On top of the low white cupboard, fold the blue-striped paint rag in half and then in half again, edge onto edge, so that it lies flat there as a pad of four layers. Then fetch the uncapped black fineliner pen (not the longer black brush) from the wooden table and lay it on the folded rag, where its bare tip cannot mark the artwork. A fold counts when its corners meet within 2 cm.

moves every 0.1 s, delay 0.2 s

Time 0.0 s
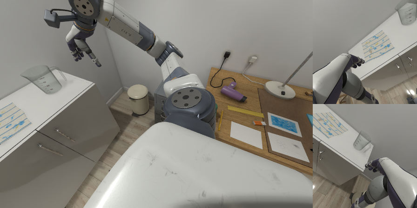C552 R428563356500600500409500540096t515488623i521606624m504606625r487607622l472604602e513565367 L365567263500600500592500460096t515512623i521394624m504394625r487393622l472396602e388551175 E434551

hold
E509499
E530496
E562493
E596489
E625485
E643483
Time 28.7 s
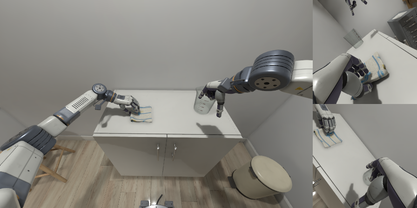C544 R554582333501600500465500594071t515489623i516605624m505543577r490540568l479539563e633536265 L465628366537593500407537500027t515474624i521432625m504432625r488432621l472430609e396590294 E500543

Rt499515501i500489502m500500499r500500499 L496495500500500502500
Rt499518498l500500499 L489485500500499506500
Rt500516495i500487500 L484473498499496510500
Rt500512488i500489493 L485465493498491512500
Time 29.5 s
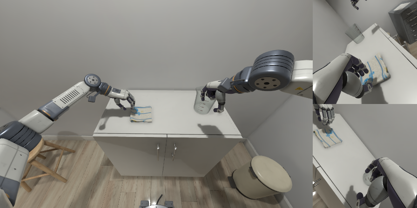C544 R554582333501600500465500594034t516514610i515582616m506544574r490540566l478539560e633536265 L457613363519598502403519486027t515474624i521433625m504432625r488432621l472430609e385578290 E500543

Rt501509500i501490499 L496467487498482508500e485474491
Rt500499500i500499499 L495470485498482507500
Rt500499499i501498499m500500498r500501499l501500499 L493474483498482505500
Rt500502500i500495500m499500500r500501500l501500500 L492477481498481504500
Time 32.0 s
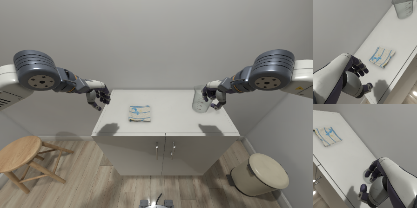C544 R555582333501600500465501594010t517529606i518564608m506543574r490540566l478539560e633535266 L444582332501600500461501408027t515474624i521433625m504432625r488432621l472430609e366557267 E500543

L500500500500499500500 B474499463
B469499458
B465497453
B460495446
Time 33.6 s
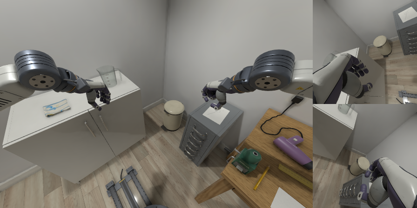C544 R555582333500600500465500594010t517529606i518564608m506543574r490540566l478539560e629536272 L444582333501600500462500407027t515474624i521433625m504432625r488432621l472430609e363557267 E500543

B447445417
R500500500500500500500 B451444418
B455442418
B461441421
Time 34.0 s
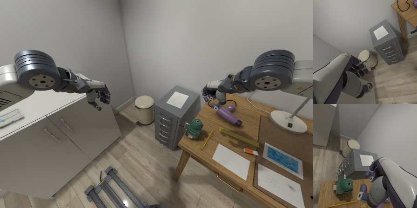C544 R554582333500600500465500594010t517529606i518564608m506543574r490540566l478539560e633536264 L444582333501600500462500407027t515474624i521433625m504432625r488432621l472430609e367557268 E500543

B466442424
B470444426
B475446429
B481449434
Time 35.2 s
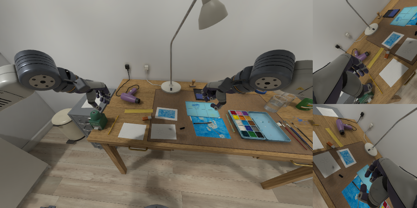C544 R554582333500600500465500594010t517529606i518564608m506543574r490540566l478539560e630536267 L444581333500600500462500407027t515474624i521433625m504432625r488432621l472430609e364557267 E500543

B499489484
B500493490
hold
hold
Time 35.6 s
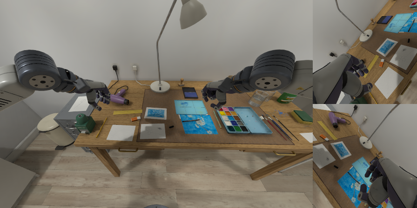C544 R554582333500600500465500594010t517529606i518564608m506543574r490540566l478539560e632536265 L444581333500600501462501407027t515474624i521433625m504432625r488432621l472430609e366558268 E500543

hold
hold
hold
hold
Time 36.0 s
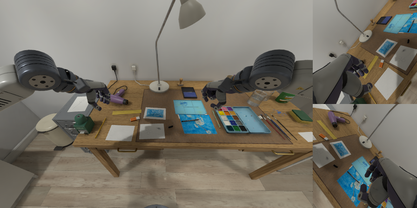C544 R555582333500600500465500594010t517529606i518564608m506543574r490540566l478539560e633536265 L444582333501600500462501407027t515474624i521433625m504432625r488432621l472430609e367557268 E500543

hold
hold
R500510507500502500500
R501522514500504500500
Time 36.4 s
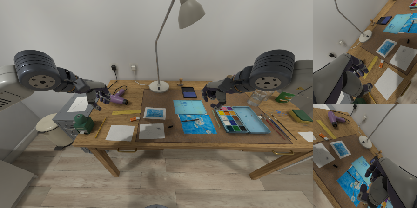C544 R554582333500600500465500594010t517529606i518564608m506543574r490540566l478539560e633536265 L444582333501600500462501407027t515474624i521433625m504432625r488432621l472430609e367557268 E500543

R501536523500506500500
R501543529500507500500
R501547531500508500500
R502547531501508500500e487508526
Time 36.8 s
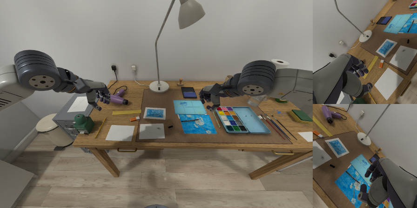C544 R555592340500600500471500596010t517529606i518564608m506543574r490540566l478539560e631537269 L444581333501600500462501407027t515474624i521433625m504432625r488432621l472430609e367557268 E500543

R502549530501508500500
R502549529501507500500
R501551527501506500500
R501551524501505500500
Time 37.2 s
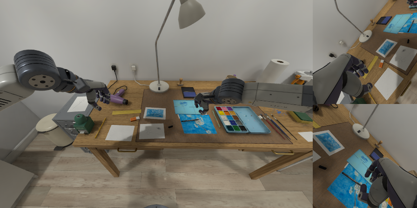C544 R555611352500600499482501598010t517529606i518564608m506543574r490540566l478539560e626540280 L444581333501600500462501407027t515474624i521433625m504432625r488432621l472430609e367557268 E500543

R501546519
R501537514
R501528509e492511510
R500519506
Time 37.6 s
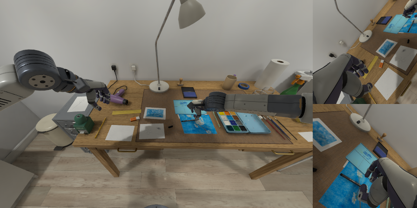C544 R556631361500600500487500599010t517529606i518564608m506543574r490540566l478539560e620549289 L444581333501600500462501407027t515474624i521433625m504432625r488432621l472430609e367557268 E500543

R500510504
hold
hold
hold
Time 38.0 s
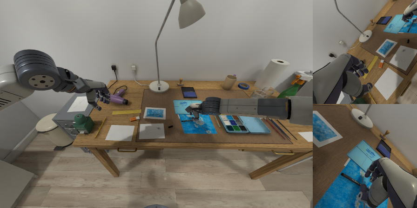C544 R556637363500600500487500599010t517529606i518564608m506543574r490540566l478539560e618552292 L444581333501600500462501407027t515474624i521433625m504432625r488432621l472430609e367557268 E500543

R500503500
R500511500
R500517500
R500519500499499500500
R500517500
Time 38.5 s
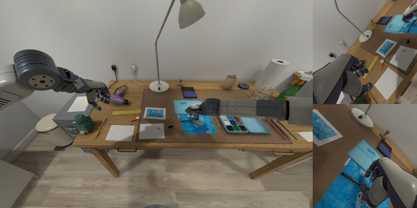C544 R556640363500600500487500599010t517529606i518564608m506543574r490540566l478539560e618554293 L444581333501600500462501407027t515474624i521433625m504432625r488432621l472430609e367557268 E500543

R500515500
R500512500
R500509500
R501506500
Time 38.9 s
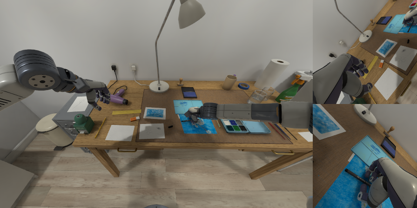C544 R556647363500600499486501599010t517529606i518564608m506543574r490540566l478539560e616557294 L444581333501600500462501407027t515474624i521433625m504432625r488432621l472430609e367557268 E500543

hold
Rt500505500i500496501
R500502499
hold
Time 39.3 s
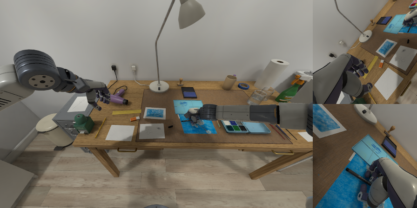C544 R556648364500600500486500599010t517529606i518564607m506543574r490540566l478539560e616559294 L444581333501600501462501407027t515474624i521433625m504432625r488432621l472430609e367557268 E500543

R501502499t500502500i500496501
Ri500496501
Rt500497500i500496500
Ri500496500
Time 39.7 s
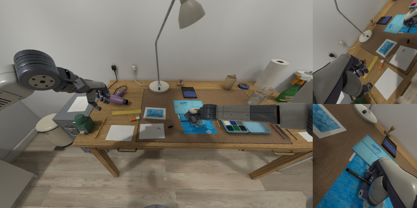C544 R556648364500600500486500599002t517534606i518559607m506543574r490540566l478539560e616559294 L444581333501600500462501407027t515474624i521433625m504432625r488432621l472430609e367557268 E500543

Ri500496500
Ri500496501
Rt500501500i500501501
Rt500504499i500499499m500500499r500500499l501500499
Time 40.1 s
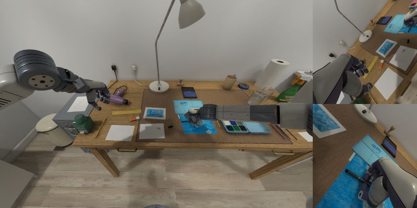C544 R556648364500600500486500599002t517531606i519553607m506543574r490540566l478539560e616559294 L444581333501600500462501407027t515474624i521433625m504432625r488432621l472430609e367557268 E500543

Rt500505499i500498499m500500497r500500497l501500497
hold
R500501500500500500500m500500497r500500497l501500497
Rm500500497r500500497l500500498
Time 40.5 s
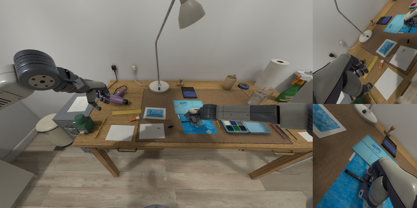C544 R556648363500600500486500599000t517534606i519553607m506544572r490540564l479539558e616559294 L444581333501600500462501407027t515474624i521433625m504432625r488432621l472430609e367557268 E500543

Ri501497499m500500497l500500498
Rm500500497r500500497l500500498
hold
R501498499m500500497r500501498l500501498
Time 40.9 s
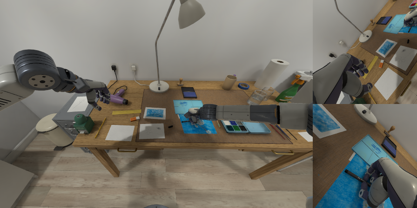C544 R556648364500600500486500599000t517534606i519553607m506544569r490540561l479539555e616559294 L444581333501600500462501407027t515474624i521433625m504432625r488432621l472430609e367557268 E500543

R500495499
R500490500t500504498i500495498m500501498
R500486500r500501499l500501499
R500480500
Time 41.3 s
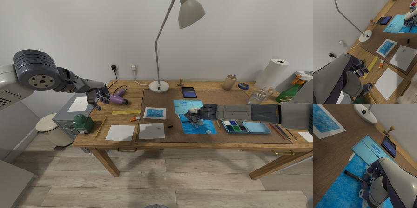C544 R556647363500600500486500599000t517535606i520553608m506544565r490541559l479540553e616558294 L444581333501600500462501407027t515474624i521433625m504432625r488432621l472430609e367557268 E500543

R500474500
R499462499
R498453495500499500500
R495451489500497500500e509474487
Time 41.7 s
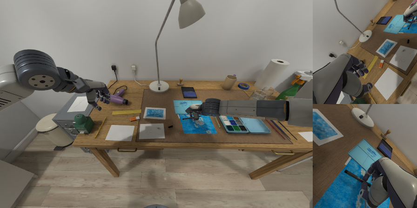C544 R556638363500600500486500599000t517535606i519553608m506545565r490542558l478541552e618554292 L444581333501600500462501407027t515474624i521433625m504432625r488432621l472430609e367557268 E500543

R493452483499495500500e508475486
R491455478499495500500e508478485
R489456475500494500500e509481483
R489456474500494500500
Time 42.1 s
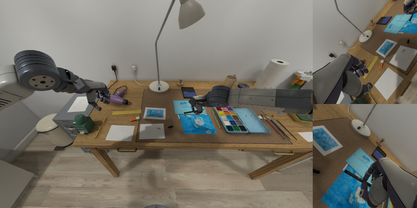C544 R554618358500600500482500598000t517535606i519553608m506545565r490542558l478541552e621545287 L444582333501600500462501407027t515474624i521433625m504432625r488432621l472430609e367557268 E500543

R489457474499494500500
R490463477499494500500
R492469481499495500500
R494478487499497500500
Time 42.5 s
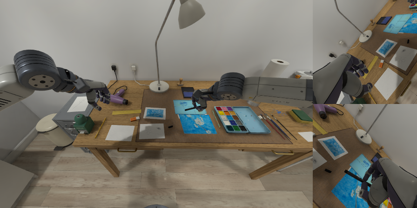C544 R549600348500600500474500597000t517535606i519553608m506545565r490542558l478541552e625538281 L444581333501600500462501407027t515474624i521433625m504432625r488432621l472430609e367557268 E500543

R496484491500498500500t501503499i501495496r499501499
R498492495500498500500
hold
hold
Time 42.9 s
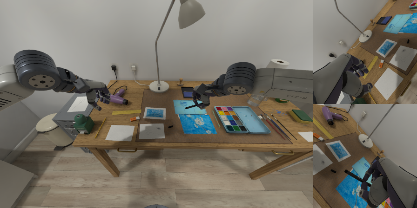C544 R547592342500600500470500595000t517535606i519552608m506545565r490542557l478541552e626534277 L444581333501600500462501407027t515474624i521433625m504432625r488432621l472430609e367557268 E500543

R500501501
hold
hold
hold
B500502504
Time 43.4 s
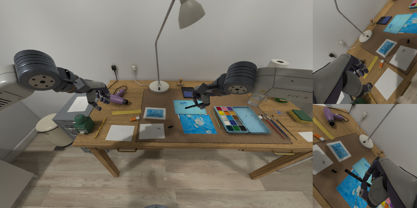C544 R547592342500600500469500595000t518535606i519552608m506545565r490542557l478541552e626534277 L444581333501600500462501407027t515474624i521433625m504432625r488432621l472430609e367557268 E500543

B500506510
B500511517
B501516524
B501521532
B501525539
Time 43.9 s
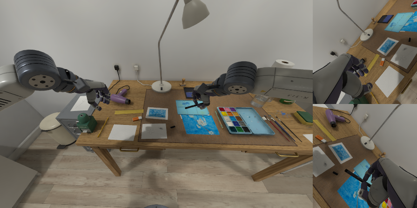C544 R547592342500600500469500595000t518535606i519552608m506545565r490542557l478541552e626534277 L444581333500600500462501407027t515474624i521433625m504432625r488432621l472430609e366557268 E500543

B503530545
B504535551
B506540557
B509544562
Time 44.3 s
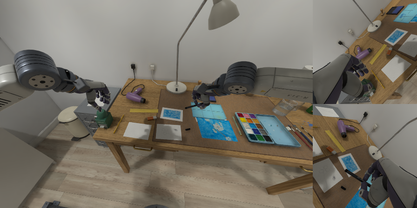C544 R547592342500600500469500595000t518535606i519552608m506545565r490542557l478541552e626534277 L444581333500600501462501407027t515474624i521433625m504432625r488432621l472430609e366557268 E500543

B511550568
B514554572
B520557577
Rt499503500 B524560581
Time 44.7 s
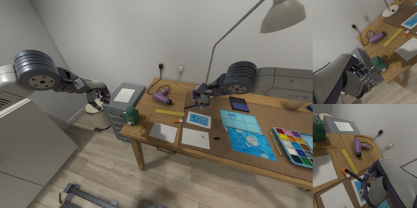C544 R547592342500600499469501595000t518535606i519552608m506545565r490542557l478541552e626534277 L444581333500600500462501407027t515474624i521433625m504432625r488432621l472430609e366557268 E500543

B528562583
B534563586
B539562587
B543561587
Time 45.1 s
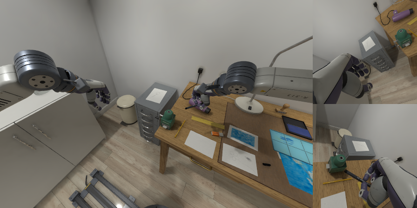C544 R547592342500600499469501595000t517535607i519552608m506545565r490542557l478541552e626534277 L444581333501600501462501407027t515474624i521433625m504432625r488432621l472430609e366557268 E500543

B547559588
B551556589
B554551588
B556547586
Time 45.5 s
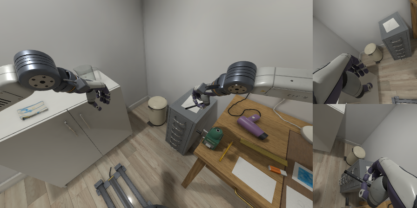C544 R547592342500600499469501595000t517535607i519552608m506545565r490542557l478541552e626534277 L444581333501600501462501407027t515474624i521433625m504432625r488432621l472430609e366557268 E500543

B556542584
B557537582
B555530579
B553526575
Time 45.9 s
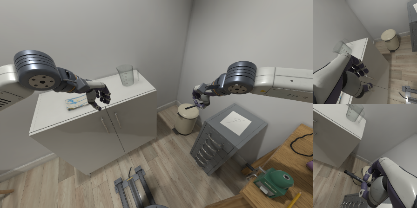C544 R547592342500600499469501595000t517535607i519552608m506545565r490542557l478541552e626534277 L444581333501600500462501407027t515474624i521433625m504432625r488432621l472430609e367557268 E500543

B550521570
B547517566
B542513561
B538509555
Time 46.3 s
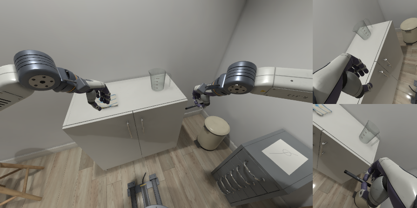C544 R547592342500600499469501595000t517535607i519552608m506545565r490542557l478541552e626534277 L444581333501600500462501407027t515474624i521433625m504432625r488432621l472430609e367557268 E500543

B533506548
B528505542
B523504536
B519502529
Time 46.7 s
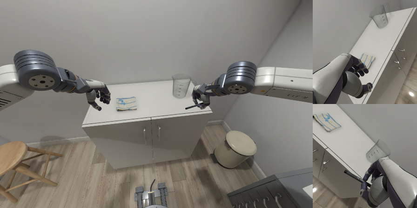C544 R547592342500600499469501595000t517535607i519552608m506545565r490542557l478541552e626534277 L444582333501600500462501407027t515474624i521433625m504432625r488432621l472430609e367557268 E500543

B514501522
B509500514
B505500507
hold
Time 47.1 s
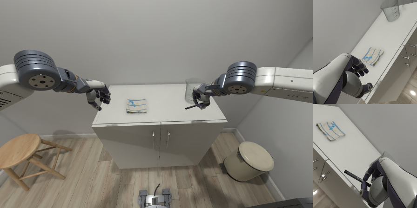C544 R547592342500600499469501595000t517535607i519552608m506545565r490542557l478541552e627534276 L444582333501600500462501407027t515474624i521433625m504432625r488432621l472430609e367557268 E500543

hold
hold
hold
hold
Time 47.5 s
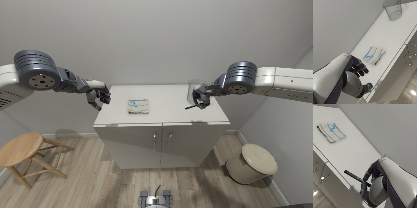C544 R547592342500600500469500595000t517535607i519552608m506545565r490542557l478541552e626534277 L444581333501600500462501407027t515474624i521433625m504432625r488432621l472430609e367557268 E500543

hold
R489502506500499500500
R476505512500498500500
R462508520500497500500
